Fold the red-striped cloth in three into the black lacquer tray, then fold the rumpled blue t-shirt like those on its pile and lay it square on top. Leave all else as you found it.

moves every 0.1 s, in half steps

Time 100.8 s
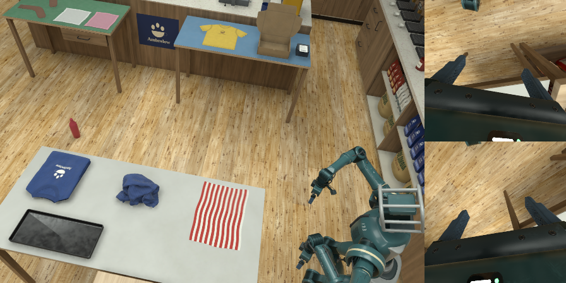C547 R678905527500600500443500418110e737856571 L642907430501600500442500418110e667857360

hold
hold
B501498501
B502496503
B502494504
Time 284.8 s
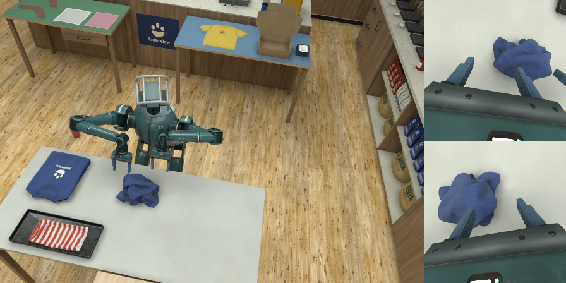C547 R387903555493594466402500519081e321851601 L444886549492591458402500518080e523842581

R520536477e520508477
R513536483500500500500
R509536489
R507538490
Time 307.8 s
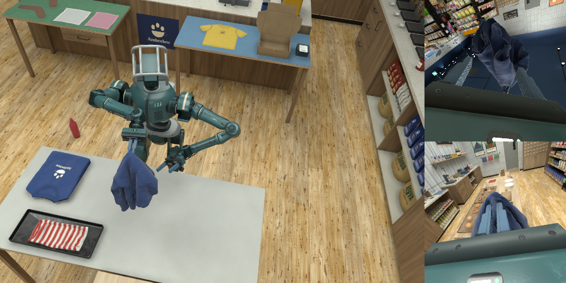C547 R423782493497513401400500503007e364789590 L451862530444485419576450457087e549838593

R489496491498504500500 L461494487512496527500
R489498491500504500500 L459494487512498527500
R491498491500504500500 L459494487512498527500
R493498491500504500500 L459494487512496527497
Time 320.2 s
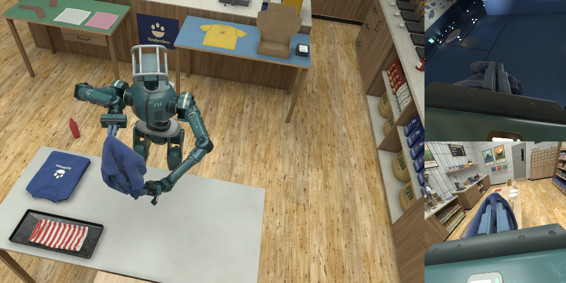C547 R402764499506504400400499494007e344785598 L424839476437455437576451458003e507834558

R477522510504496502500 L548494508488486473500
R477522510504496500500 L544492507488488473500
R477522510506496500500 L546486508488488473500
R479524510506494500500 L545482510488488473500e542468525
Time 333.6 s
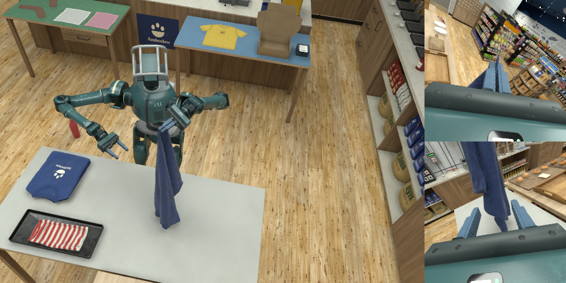C547 R400836537579521443442500419061e300828618 L456748498433509426429464560003e526784593

hold
hold
hold
hold
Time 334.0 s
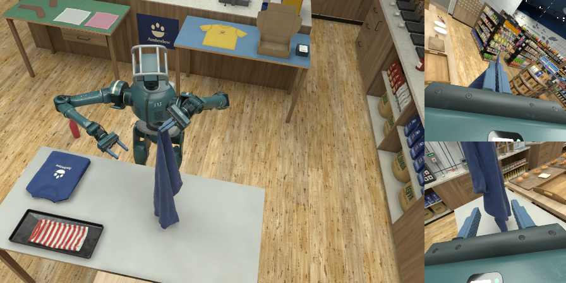C547 R400836537579521443442500419061e300828618 L456748498433509426429464560003e526784593

hold
hold
hold
hold
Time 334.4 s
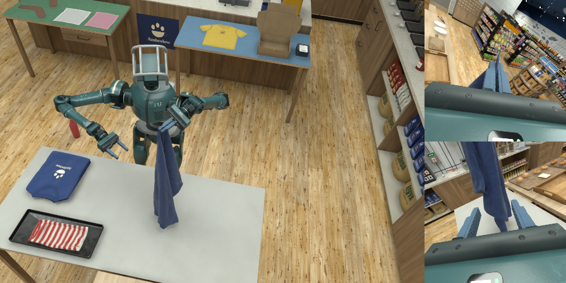C547 R400836537579521443442500419061e300828618 L456748498433509426429464560003e526784593

hold
hold
hold
hold
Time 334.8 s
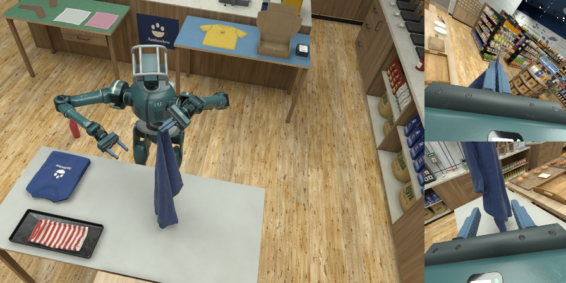C547 R400836537579521443442500419061e300828618 L456748498433509426429464560003e526784593

hold
R504506498498498496500
R510514497495498492497
R520524496493496485500
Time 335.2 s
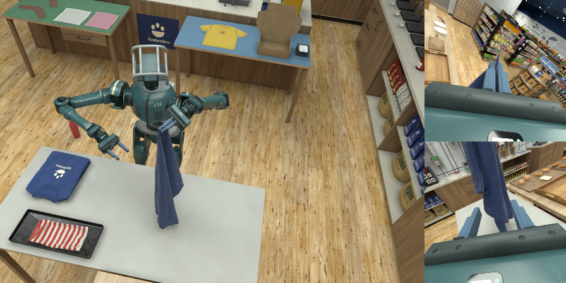C547 R401838537581516443443500418058e300830617 L456748498433509426429464560003e526784593

R529530494489494481500
R531534490488494479500
R531534490488494479500e529626486
R533536491488494477500e547642492
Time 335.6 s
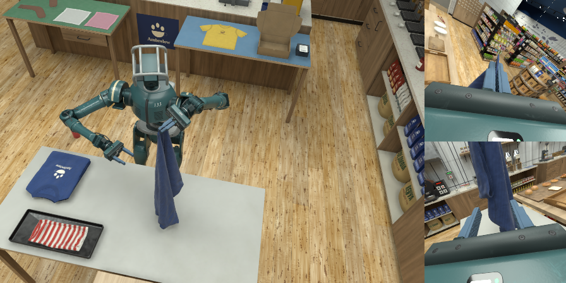C547 R408845535585498447447502415058e304851613 L456748498433509426429464560003e526784593

R537538491486494475500e566654501
R539538489486492475497e588656509
R537532489486492475500e603638514
R539528489486494477500e609612514
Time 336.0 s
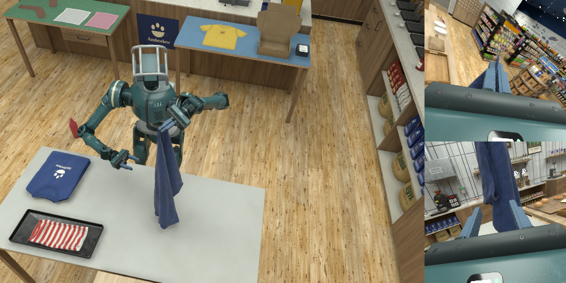C547 R416852532585476454453503412055e322883614 L456748498433509426429464560003e526784593

R541524487486496477500
R545520483488496479500
R550518482488494479500
R554516482488494477500
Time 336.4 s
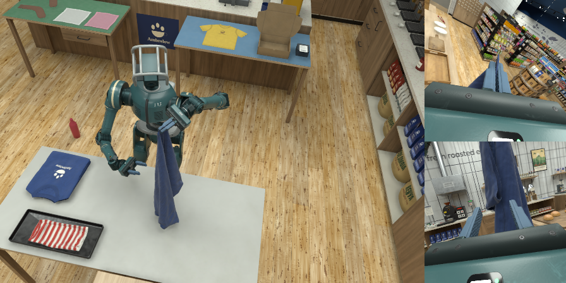C547 R426856529581458460457502410055e347899616 L456748498433509426429464560003e526784593

R556516480488494477500
R550512482487494481497
R545510483489494483500
R535508487493496485500
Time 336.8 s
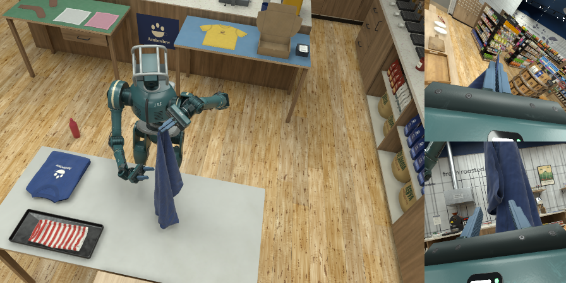C547 R437859525575443468461500408052e368901613 L456748498433509426429464560003e526784593

R525506490495498490500
R514504495496498496500
R506500496
R502500498500500500500
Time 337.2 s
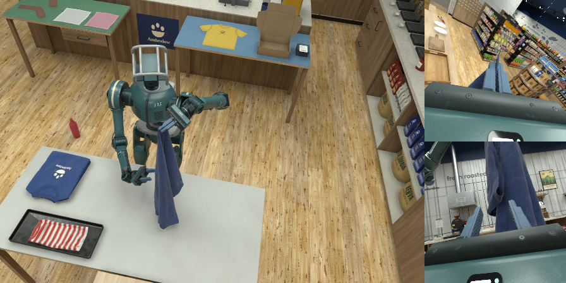C547 R439860523574439470462499407052e374899610 L456748498433509426429464560003e526784593

R500500500
hold
hold
R504494496500498500500
R511488491500494500497
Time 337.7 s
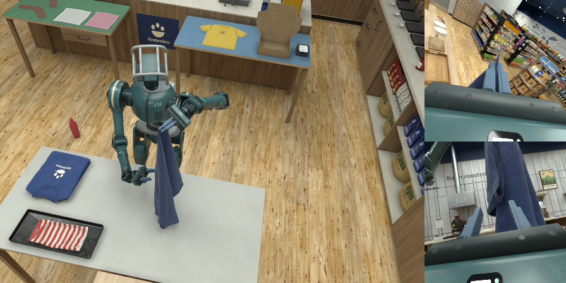C547 R439860523574439470462500407052e374899610 L456748498433509426429464560003e526784593

R513482487500492500500
R513482487500492498500
R513484487500492498500
R513482487500492500500 L500498502
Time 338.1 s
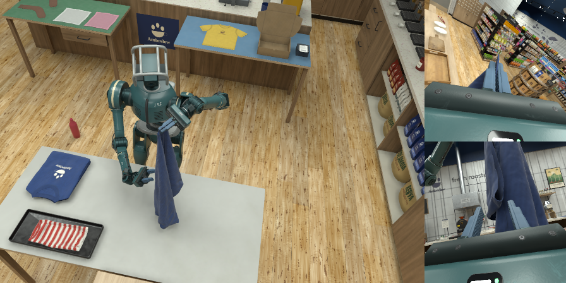C547 R443856520575439475468500405049e376895604 L456748498433509426429464560003e526784593

R517480487500492500500
R523480492
R525478494500496500497
R525478494
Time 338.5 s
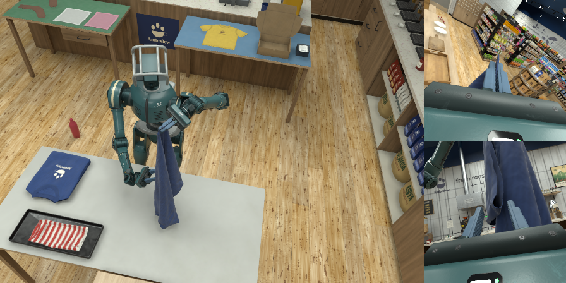C547 R447851518576439479473500404046e378891600 L456748498433509426429464560003e526784593

R525478494502496500500
R525478494
R516486495500498500500
R506496498
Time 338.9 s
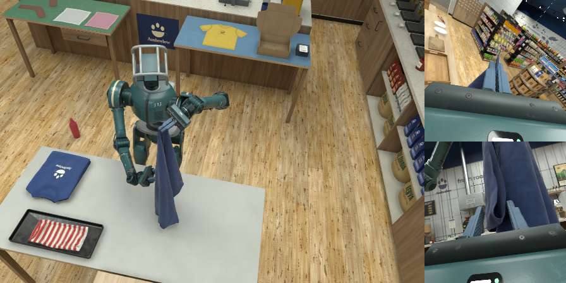C547 R452847517576439480475500403046e381887597 L456748498433509426429464560003e526784593

hold
R498500500500500500490
R500500500
hold
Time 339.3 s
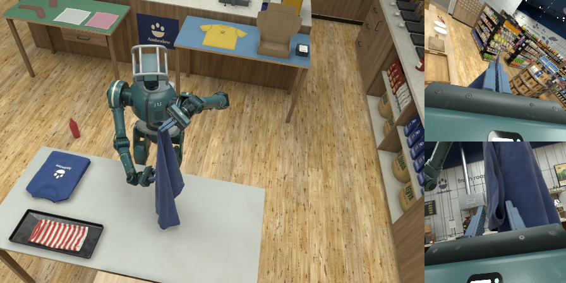C547 R452847517576439480475500403041e381887597 L456748498433509426429464560003e526784593

hold
R500500502500500500490
hold
hold
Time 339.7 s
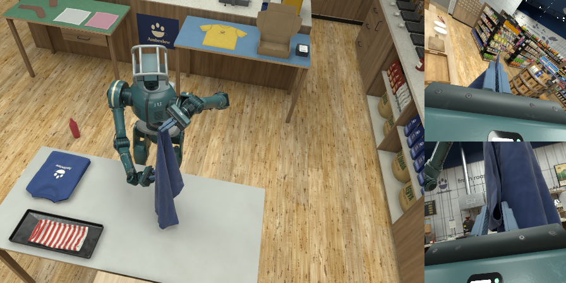C547 R452847517576439480475500403026e381887597 L456748498433509426429464560003e526784593

R500500500500500500490
hold
hold
hold
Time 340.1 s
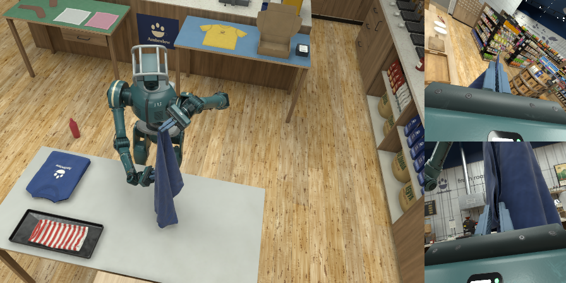C547 R452847517576439480475500403016e381887597 L456748498433509426429464560003e526784593

hold
hold
hold
hold
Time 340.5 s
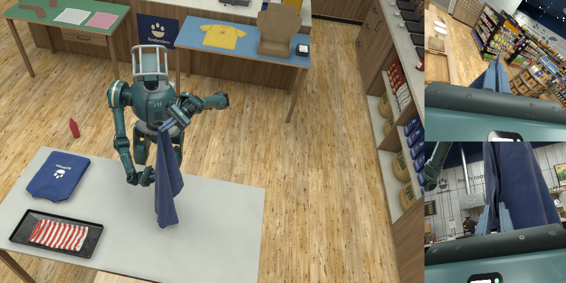C547 R452847517576439480475500403016e381887597 L456748498433509426429464560003e526784593

hold
hold
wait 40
R500500500500500500492
R500500500500500500492
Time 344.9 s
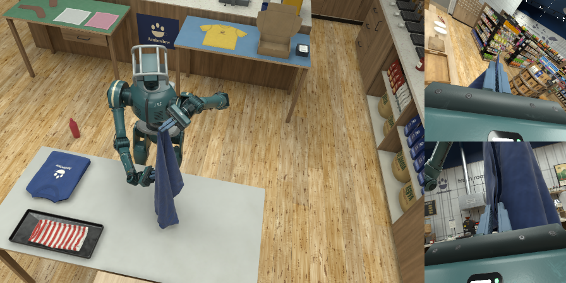C547 R452847517576439480475500403007e381887597 L456748498433509426429464560003e526784593

R500500500500500500494
hold
hold
hold
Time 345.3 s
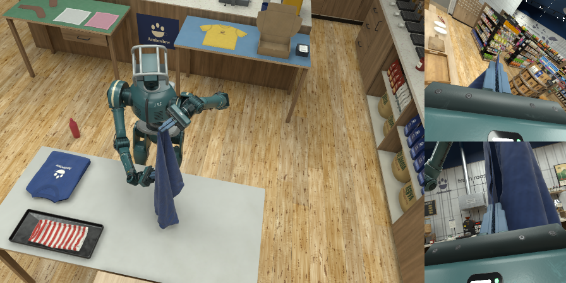C547 R452847517576439480475500403003e381887597 L456748498433509426429464560003e526784593

hold
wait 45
R494496502
R488492503502502502500 L502502502500498498500
R477488506502502504500 L502502504500498496500
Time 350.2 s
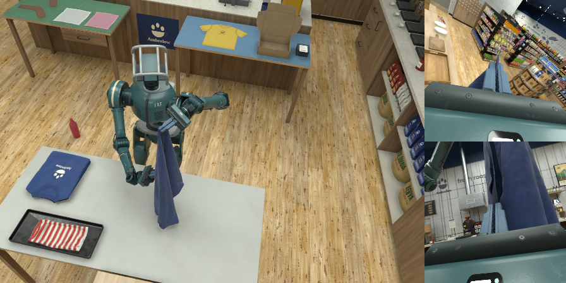C547 R451846517577439479474501403003e380888598 L456748498434509426428465560003e526784593

R469484512504504506500 L502502506500498496500
R461478515505504508500 L503504508500498496500
R453474516505504508500 L505506508500496494500
R447468516505504510500 L507506511501496492500e508504505
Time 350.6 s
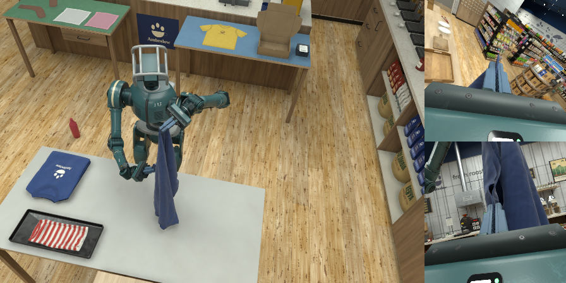C547 R444843520579444476472502404003e369891600 L457749499435511425426466559003e527783595

R442466518505506510500 L505506510501496492500e508508501
R440464517505506510500 L505508510500496494500
R438462519507506513500 L505508512500496494500
R438460519507506515500 L507508513501496492500e508502507
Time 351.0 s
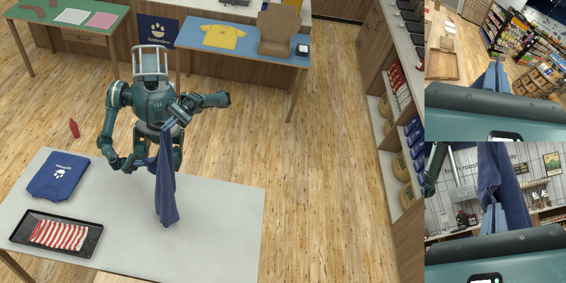C547 R430834524583454469467504406003e350889601 L458751502438515423423470556003e529784596

R438458517507506513500 L507508511501496492500e506506502
R445460514507506513500 L505508508501496492500e506504502
R449462512505506512500 L505506508501496492500e504502502
R449458512505506512500 L505504510500496494500e504502502
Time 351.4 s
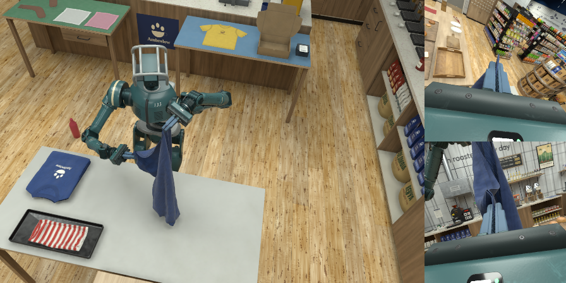C547 R419826527585463463463505407003e330879602 L459752504441519421420474554003e530784597

R451458510507506513500 L505506510500498494500e506504502
R451454510507506513500 L505506508501498492500e504504500
R449452510507508513500 L507508509501496492500e504504500
R449450510507508513500 L505506508500496494500e504504500
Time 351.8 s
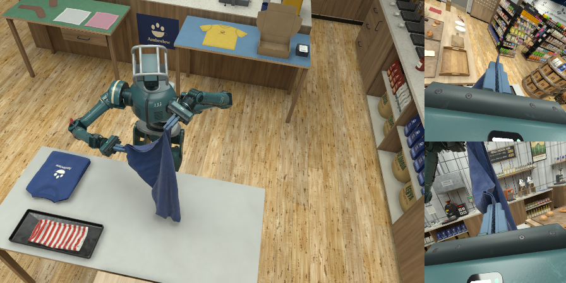C547 R407816530586475457457506410003e315862605 L461754506445523420417479552003e531786597

R449446510507506513500 L505506508500496494500e504502500
R451444508507506515500 L505508508503496492500e502502500
R453446508507508515500 L505508508503496492500e502502500
R455446509507508515500 L505506508501496492500e504504500
